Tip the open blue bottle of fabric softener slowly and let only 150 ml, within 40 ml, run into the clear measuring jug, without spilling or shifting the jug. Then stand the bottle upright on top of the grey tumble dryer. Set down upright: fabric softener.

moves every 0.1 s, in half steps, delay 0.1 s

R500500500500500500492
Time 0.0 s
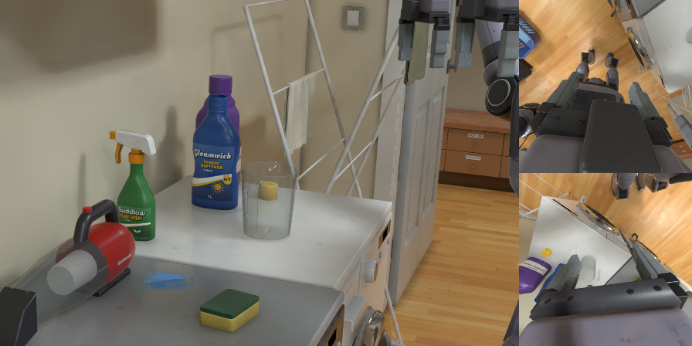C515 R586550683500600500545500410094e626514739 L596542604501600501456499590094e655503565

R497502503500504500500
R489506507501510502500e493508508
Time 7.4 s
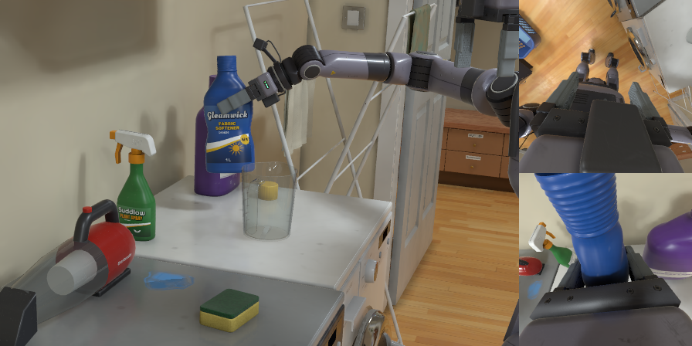C515 R487582732415552497505514599068e603562754 L596542604501600501456500590094e655503565

R537422453482474497500
R541434447485474495500
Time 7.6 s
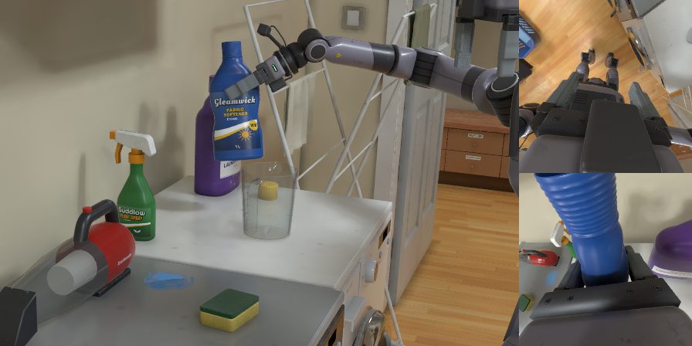C515 R491574727417553486496520598068e604561755 L596542604501600501456500590094e655503565

R546442443485474495500
R552458436483474495500
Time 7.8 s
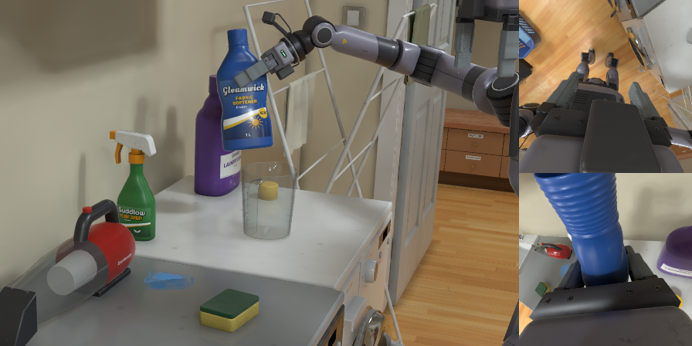C515 R495568722420554475488525596068e606560755 L596542604501600501456500590094e655503565

R557468433483474495500
R563480429483474495500e528494510
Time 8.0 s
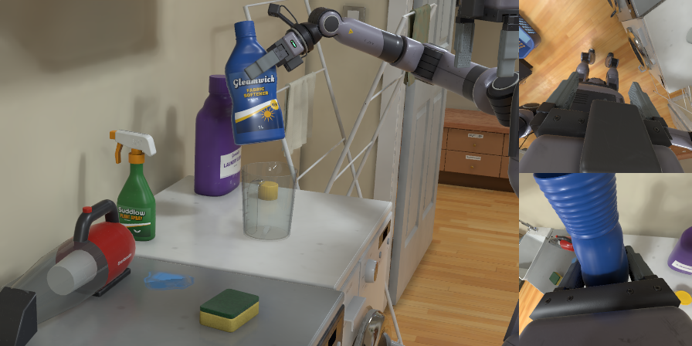C515 R501564715424554465479531593068e608558756 L596542604501600501456500590094e655503565

R566490426483474495500
R568500424481472492500
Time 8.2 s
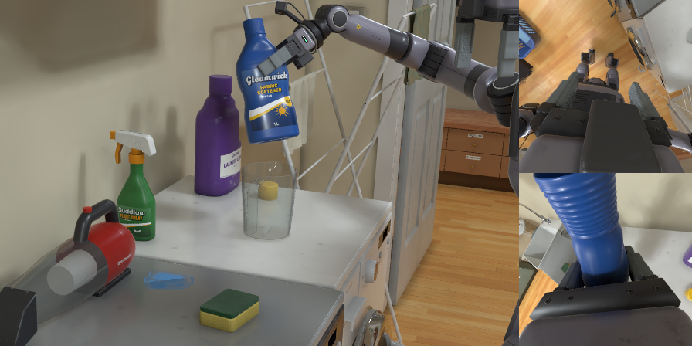C515 R506563710427553457473535590068e610558757 L596542604501600501456500590094e655503565

R568512426481472492500
R562528431481472492500
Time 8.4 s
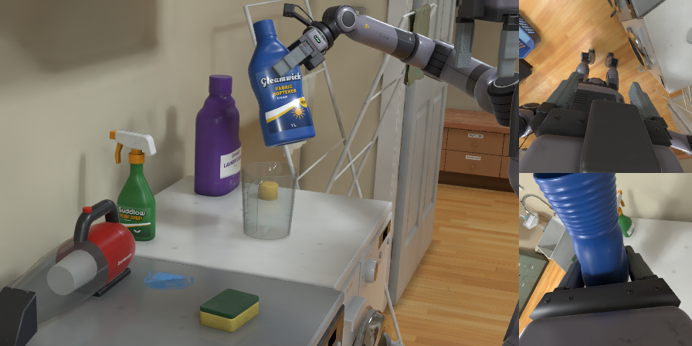C515 R514563700435552445464543583068e614557758 L596542604501600501456500590094e655503565

R556544437481472492500
R549560446481470492500
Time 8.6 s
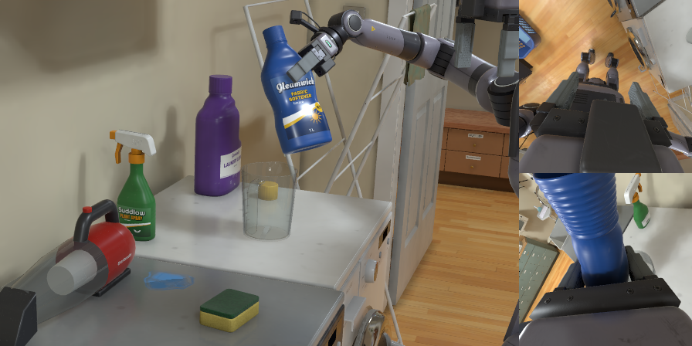C515 R519566695440550438458547578068e616557758 L596542604501600501456500590094e655503565

R546572451482470491500
R542578456482472491500
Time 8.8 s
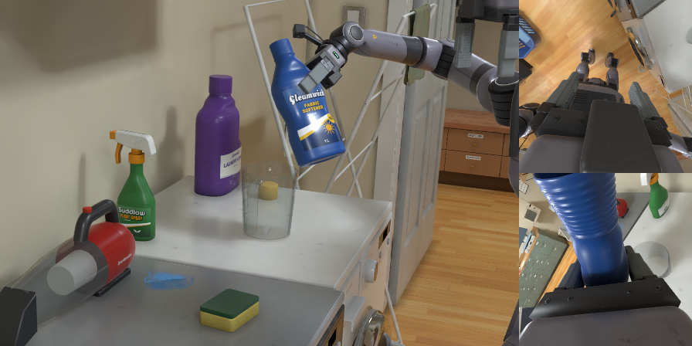C515 R526574688450546427450554568068e617558759 L596542604501600501456500590094e655503565

R542580458482472491500
R543580461482472491500
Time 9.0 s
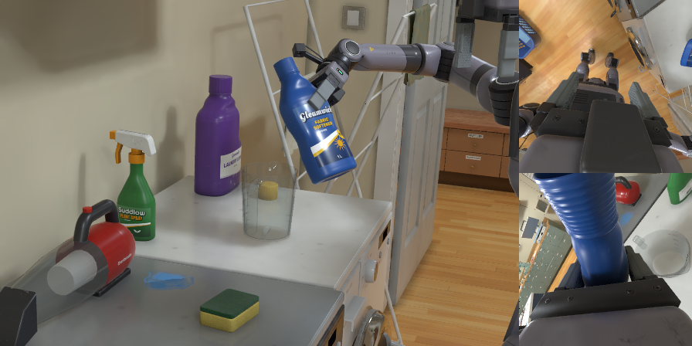C515 R530582683459543419445559559068e617560759 L596542604501600501456500590094e655503565

R542578462484472491500
R537570467483476493500
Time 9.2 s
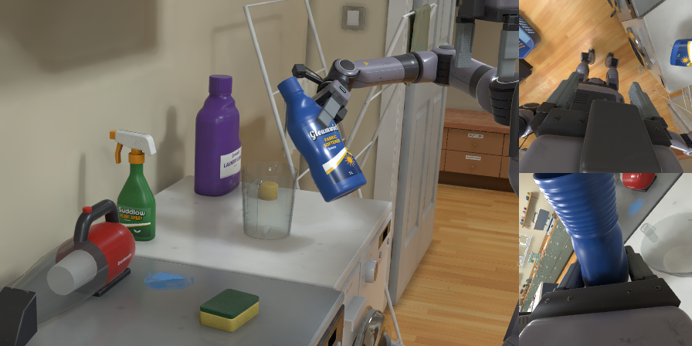C515 R534591679469539413442564550067e615562759 L596542604501600501456500590094e655503565

R532560470485478494500
R525542478490484493500
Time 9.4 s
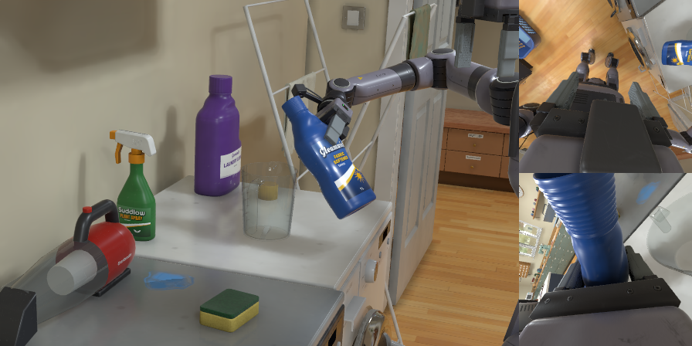C515 R537597677475535410439567543067e613563758 L596542604501600501456500590094e655503565

R517526486493490494500
R508510494497496497500
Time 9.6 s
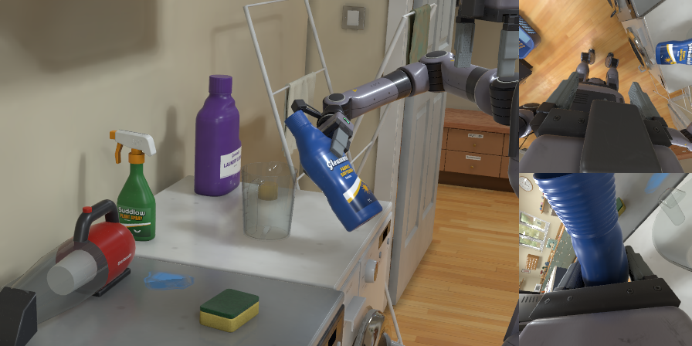C515 R539602674482532407438570536067e610564757 L596542604501600501456500590094e655503565

hold
hold
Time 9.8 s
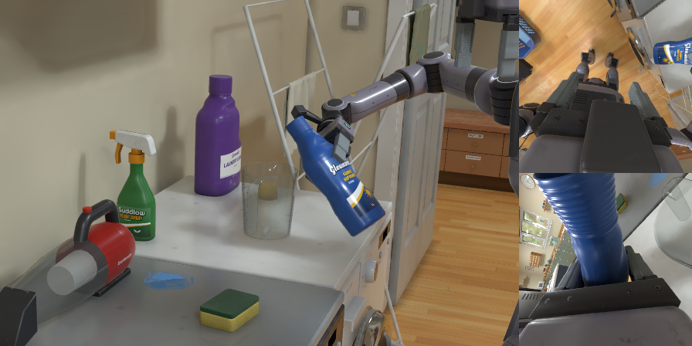C515 R540603673483532407437570535067e610565757 L596542604501600501456500590094e655503565

R503494503496498493500
R502490507495498490500
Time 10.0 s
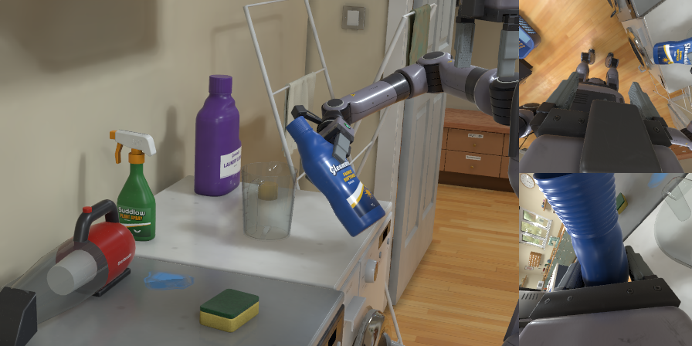C515 R540603673483532407438570535067e610565757 L596542604501600501456500590094e655503565

R500486506492500485500
R500484506491500483500
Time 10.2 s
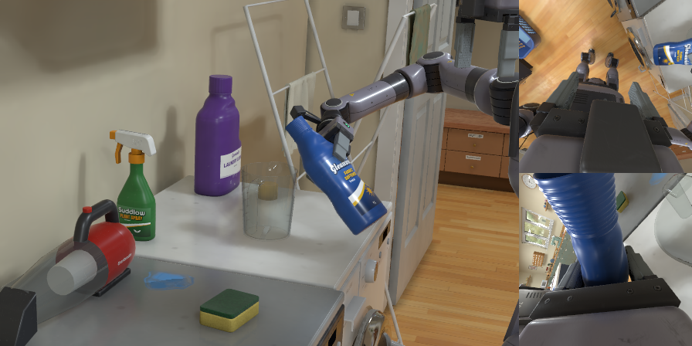C515 R540603674485531406440573533067e610565757 L596542604501600501456500590094e655503565

R503482503489500480500
R504482499487500480500
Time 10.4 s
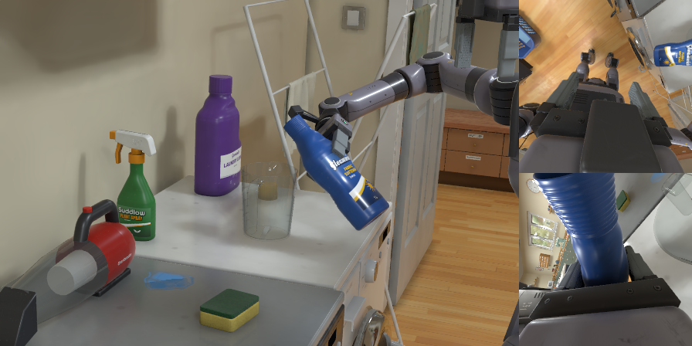C515 R540601675487529405445577531067e609565757 L596542604501600501456500590094e655503565

R507482496488500478500
R505484497488500478500
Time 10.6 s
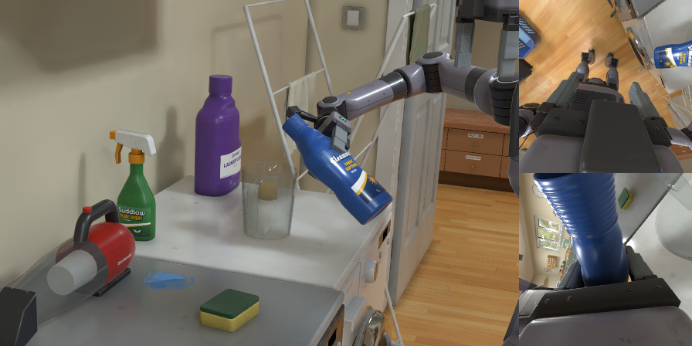C515 R541599675489525404450582527067e609565757 L596542604501600501456500590094e655503565

R505486497487500480500
R505488497487500480500
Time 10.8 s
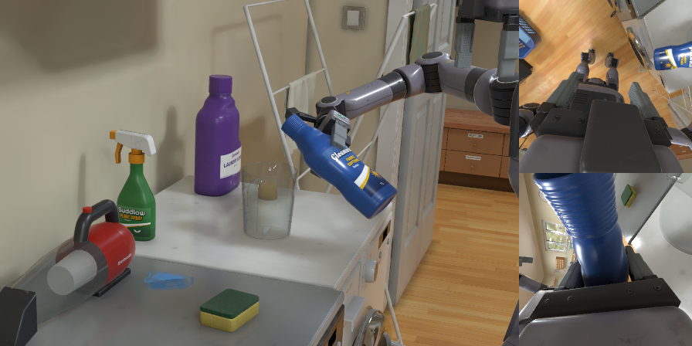C515 R541598674491522403456587524067e608565757 L596542604501600501456500590094e655503565

R505490497489500480500
R502490499491500483500
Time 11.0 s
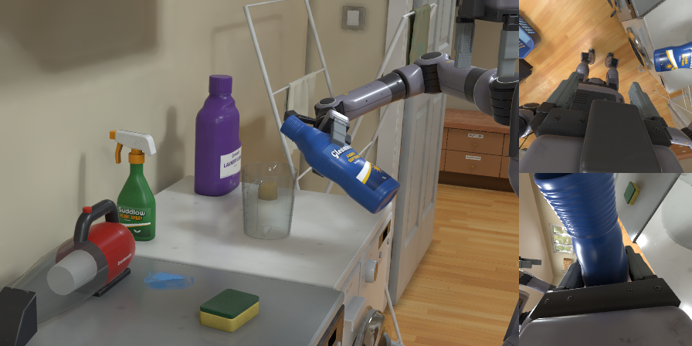C515 R542597674493519402462590521067e608565757 L596542604501600501456500590094e655503565

R502492499490500485500
R502494499490500485500
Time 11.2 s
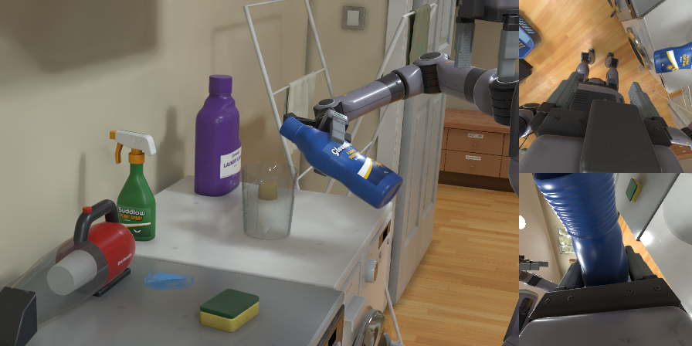C515 R542596674494517402467593518067e608565756 L596542604501600501456500590094e655503565

R502500499492500485500
R504502499494500486500
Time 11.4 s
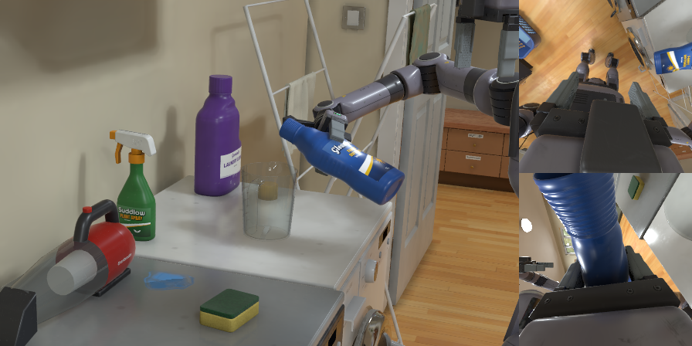C515 R542596674495514401471595515067e607565756 L596542604501600501456500590094e655503565

R504508499493500488500
R502514499493500489500
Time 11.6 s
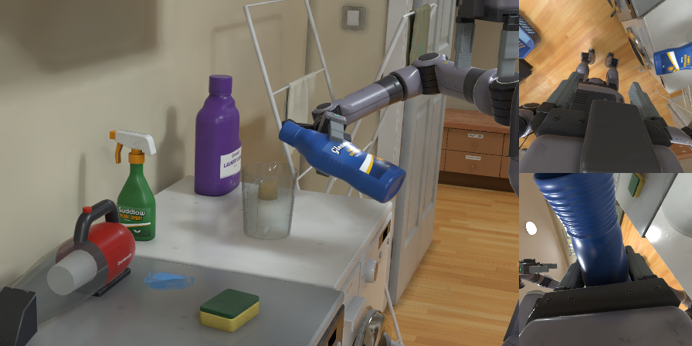C515 R542597674495513401475596514067e607565756 L596542604501600501456500590094e655503565

R501516498495500490500
R501512498495500490500
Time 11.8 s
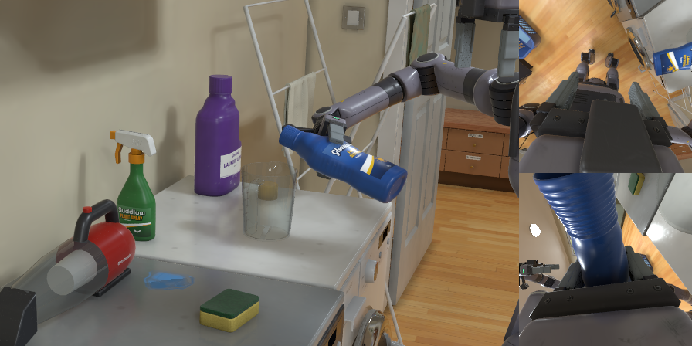C515 R542599674495511401478597512067e606566756 L596542604501600501456500590094e655503565

R502506501495500490500
R502498501495500490500
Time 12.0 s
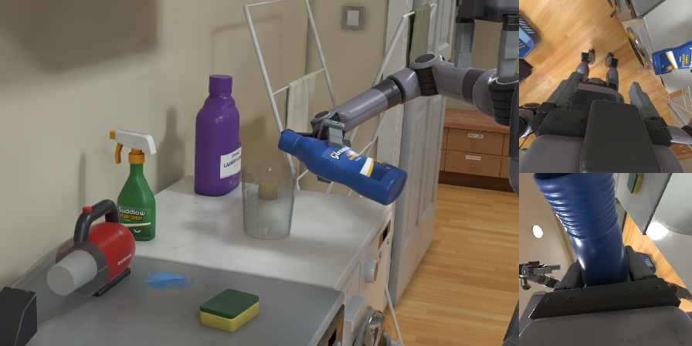C515 R542600674496510401480597511067e605566755 L596542604501600501456500590094e655503565

R502494499496500493500
R501492498496500493500
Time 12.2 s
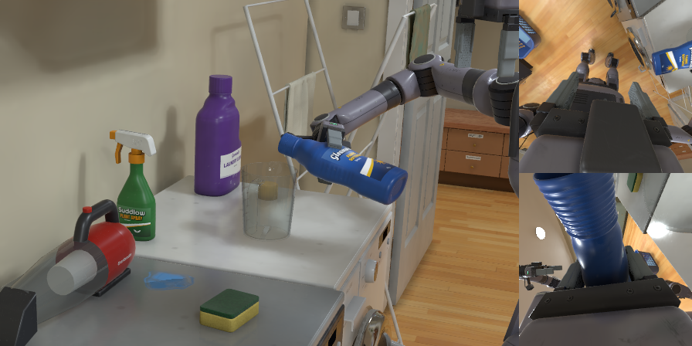C515 R543600674496509400484598509067e605566755 L596542604501600501456500590094e655503565

R500492500496500493500
R500492500495500494500
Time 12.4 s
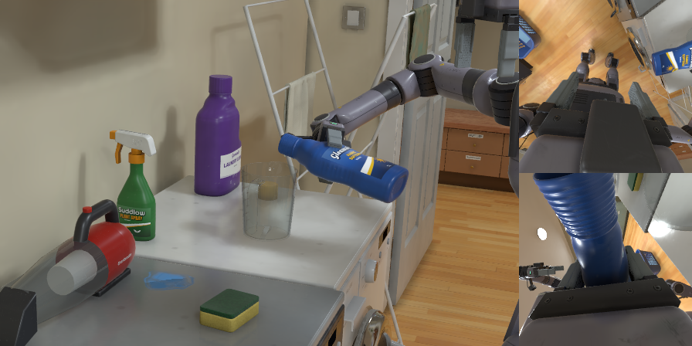C515 R543600674496508400485598509067e605566755 L596542604501600501456500590094e655503565

R500494500495500494500
R502494501495500494500
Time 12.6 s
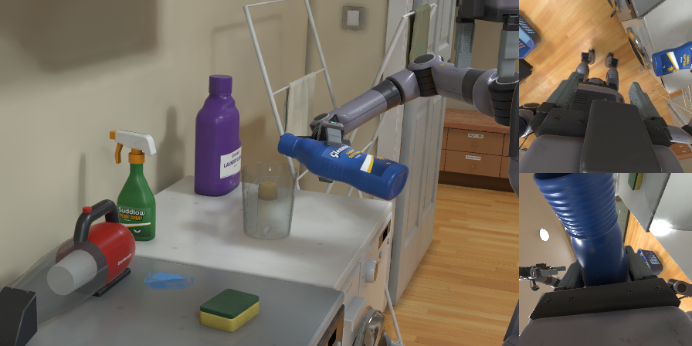C515 R542599674496507400486599508067e605566755 L596542604501600501456500590094e655503565

R502496501495500494500
R502496499497500495500
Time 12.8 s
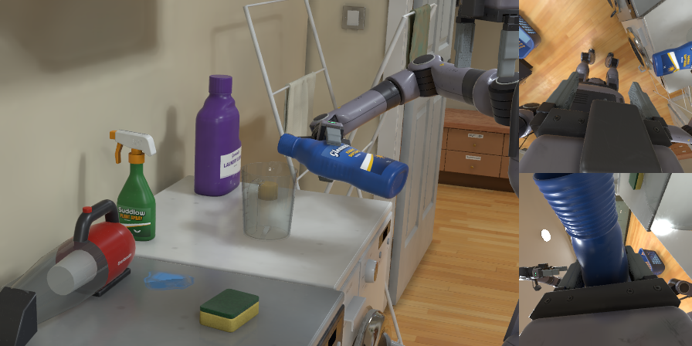C515 R542599674496506400487599507067e605566755 L596542604501600501456500590094e655503565

R501496498497500495500
R500494500
